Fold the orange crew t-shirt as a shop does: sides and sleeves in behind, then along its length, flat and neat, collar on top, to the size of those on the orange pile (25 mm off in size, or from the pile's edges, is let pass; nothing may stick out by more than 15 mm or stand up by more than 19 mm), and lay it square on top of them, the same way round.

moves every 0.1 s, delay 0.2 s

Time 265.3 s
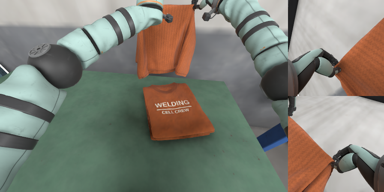C545 R556518408473553581483415550000t512537602i519545604m503544603e574537292 L501517400489553584507585448003t511466603i518451605m504449605e454530300 E504532

R499506495 L499506498
R498506494 L499507497
R499507495 L499507497
R499507495 L498507498
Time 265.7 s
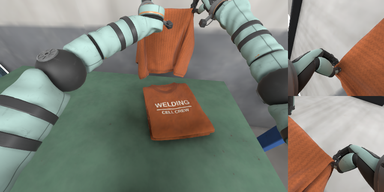C545 R556521409474550583485413548000t512537602i519545604m503544603e576540292 L501521401488550586507586450003t511466603i518451605m504449606e453533301 E504532

R498506495 L498507498e500503500
R498504495 L498504498e501501500
R499501495 L498501497e502501500
R499499495 L499500497
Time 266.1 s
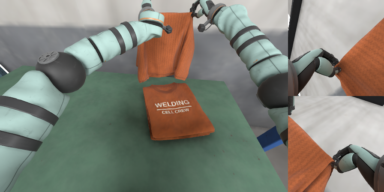C545 R556524408474550582485414548000t512537602i519545604m503544603e578543291 L501524401488550586507586450003t511466603i518451605m504449606e452533301 E504532

R498498495
hold
hold
hold
